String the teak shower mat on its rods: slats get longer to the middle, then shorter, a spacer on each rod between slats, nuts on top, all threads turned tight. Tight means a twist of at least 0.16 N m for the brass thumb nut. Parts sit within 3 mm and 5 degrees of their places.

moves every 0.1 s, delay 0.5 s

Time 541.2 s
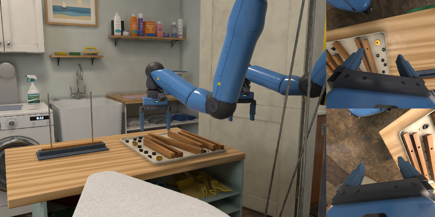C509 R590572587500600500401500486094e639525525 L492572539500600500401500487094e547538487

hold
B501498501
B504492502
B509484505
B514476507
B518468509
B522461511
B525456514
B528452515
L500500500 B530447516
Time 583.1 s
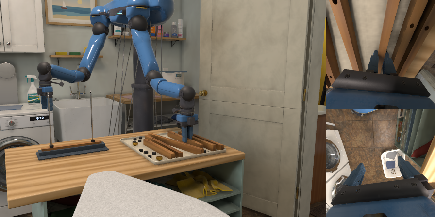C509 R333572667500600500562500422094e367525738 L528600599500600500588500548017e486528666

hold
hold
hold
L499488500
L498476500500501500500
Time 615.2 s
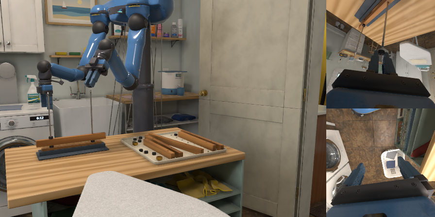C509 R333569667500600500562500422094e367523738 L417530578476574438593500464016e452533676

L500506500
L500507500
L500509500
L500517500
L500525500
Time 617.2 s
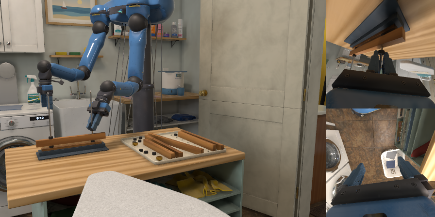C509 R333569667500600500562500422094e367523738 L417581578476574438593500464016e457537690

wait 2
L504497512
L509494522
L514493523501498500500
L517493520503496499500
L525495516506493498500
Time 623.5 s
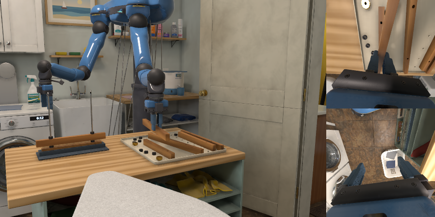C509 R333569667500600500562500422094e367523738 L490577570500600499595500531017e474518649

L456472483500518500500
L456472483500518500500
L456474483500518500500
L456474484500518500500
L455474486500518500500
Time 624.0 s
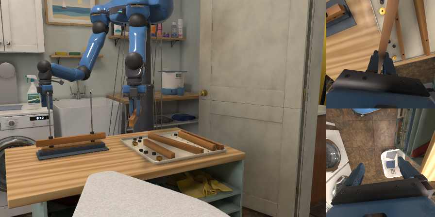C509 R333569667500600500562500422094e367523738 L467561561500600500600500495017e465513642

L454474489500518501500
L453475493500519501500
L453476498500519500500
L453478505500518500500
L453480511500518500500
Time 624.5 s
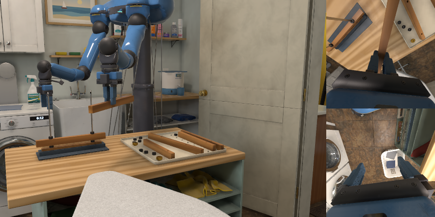C509 R333569667500600500562500422094e367523738 L442546552500600500592500461017e454501632

L454484520500517500500
L456487527500516500500
L461490529500515500500
L466493526500513500500
L476498519501509500500
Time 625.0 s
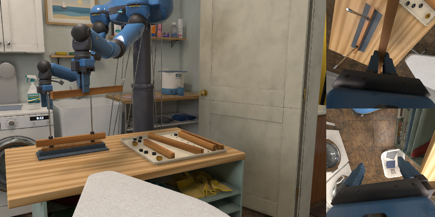C509 R333570667500600500562500422094e367523738 L416534551500600500573500432017e440488626

L486502511501505500500
L494505505500502501500
L499505501
hold
hold
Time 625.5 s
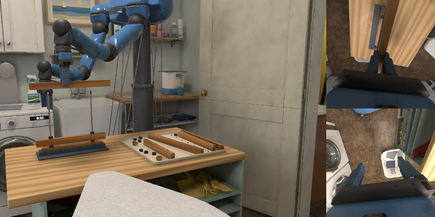C509 R333569667500600500562500422094e367523738 L395528564500600499551499414017e428492633

hold
hold
hold
hold
hold
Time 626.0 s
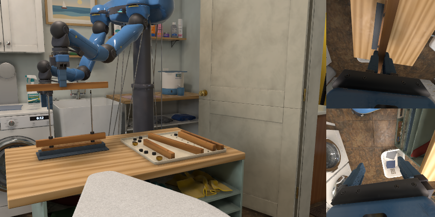C509 R333569667500600500562500422094e367523738 L392530566500600500548500412017e427494635

hold
L501503502501500498500
L502506502501500497500
L501507501
L500507501
L501505501
hold
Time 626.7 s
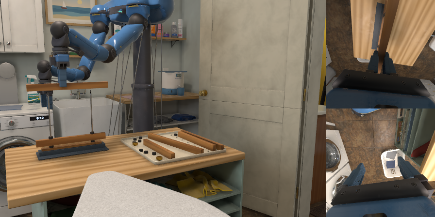C509 R333569667500600500562500422094e367523738 L392530566500600500548500413017e427494635

hold
hold
hold
L500510501
L500523500
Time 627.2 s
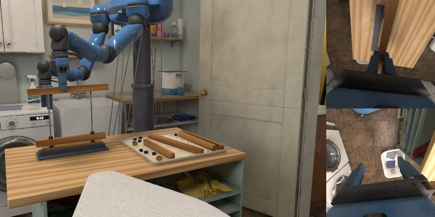C509 R333570667500600500562500422094e367523738 L392534566502600501548500412017e426494635

L500532500
L501536500
L500538501
L500537500500500501500
L500537501
L501536501
L500530500
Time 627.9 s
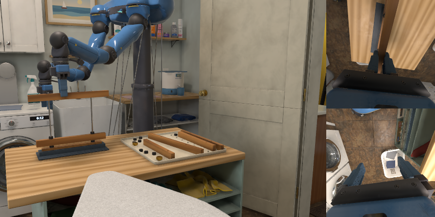C509 R333569667500600500562500422094e367523738 L392543566502600501548500412017e427496636

L500522500
L500511500
hold
L501499500
L501499501
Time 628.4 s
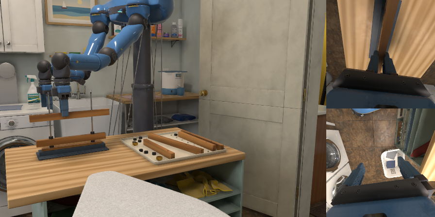C509 R333569667500600500562500422094e367523738 L392564566501600501548500412017e427497637

R500500500 L500500501
R500505500e500505500 L500504501e501508502
R500513500e500514500 L500512500e501516502
R500519501e500520501 L500519500500500500500e501522501
R500520500e500521500 L500520500e500521500
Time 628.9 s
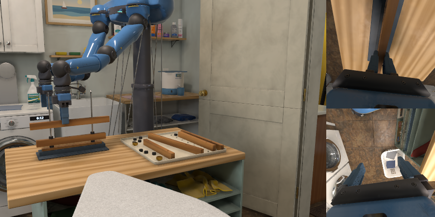C509 R333569667500600500562500422094e367523738 L392570566501600501548500412017e427495636

R500516500e500517500 L500516500e500518500
R500508500e500509500 L500508500e500510500
Le500502500
hold
hold
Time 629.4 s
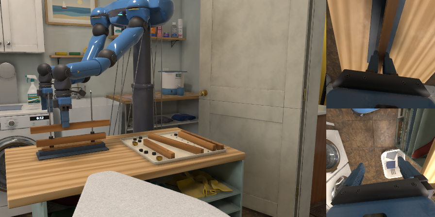C509 R333575667500600500562500422094e367528738 L392576566501600501548500412017e427501636

L501501500500500500515
hold
hold
hold
hold
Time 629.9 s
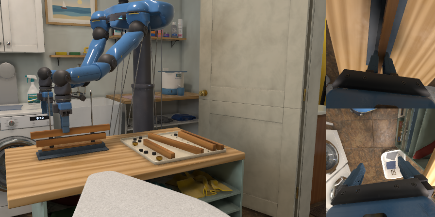C509 R333579667500600500562500422094e367533738 L392580566501600501548500412017e427506636

hold
hold
hold
L500490501
L500483502
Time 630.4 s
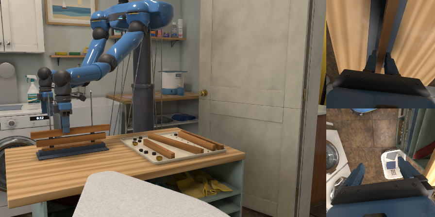C509 R333579667500600500562500422094e367533738 L393580566501600501548500412032e427506636

L500485507500499501500
L502491516499498501496
L503496527499497502500
L505500537498496503500
L508502545498495504500
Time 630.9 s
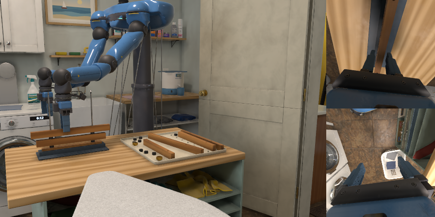C509 R333579667500600500562500422094e367533738 L393578566501600500548500412032e427507637

R501500501 L511504549498494505500
L519506545497493506500
L527508540496493507500
L535509532495493507500
L542509526494493508500
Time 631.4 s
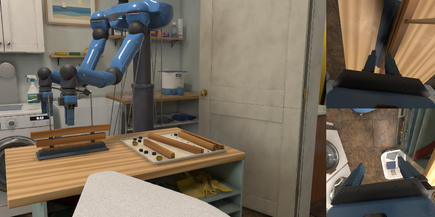C509 R333579667500600500562500422094e367533738 L394574580497600497553499415028e432523649

L546509519493493508500
L548508514493494508500
L549508509492495509500
L550508506491495509500
L550507503491495509500
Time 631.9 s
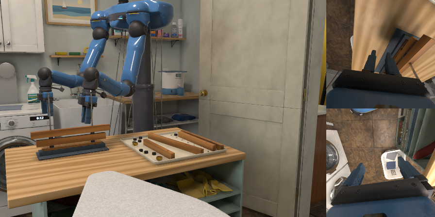C509 R333579667500600500562500422094e367533738 L408578601486598488564500423028e447542675

L550506501490495509500
L550506500490495509500
L550506498490495508500
L547508498490496508500
L542510498491497507500
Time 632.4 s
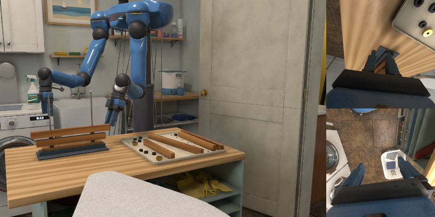C509 R333579667500600500562500422094e367533738 L435582607471591471572500430028e461548699

L529510498494497504500
L516510499497498502500
L506509500
L502507500
L500504500
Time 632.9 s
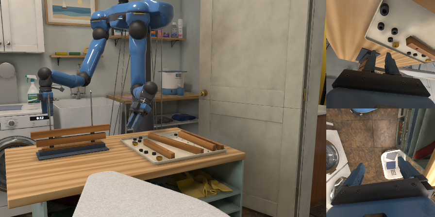C509 R333579667500600500562500422094e367533738 L462586607460578452577500436028e460548710

hold
hold
L500510500
L500521500
L500523500
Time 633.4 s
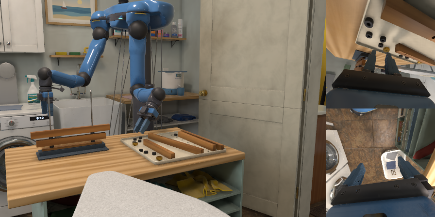C509 R333579667500600500562500422094e367533738 L468590606458574448578500438028e459549710

L500519500
L500511500
hold
hold
L500500501500500500472
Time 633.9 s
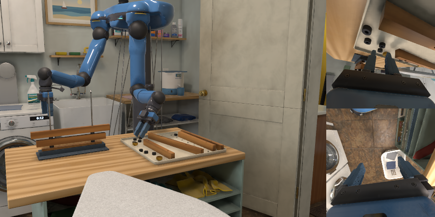C509 R333579667500600500562500422094e367533738 L468597606458575448578500438028e460549710

hold
hold
hold
hold
L500499500
hold
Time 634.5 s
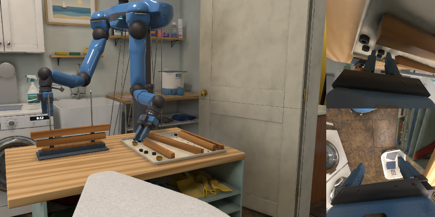C509 R333579667500600500562500422094e367533738 L468601606458574448578500438028e460549709

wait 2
L500486500
L499470499
L496460496
L491455491
L484454485500499500500
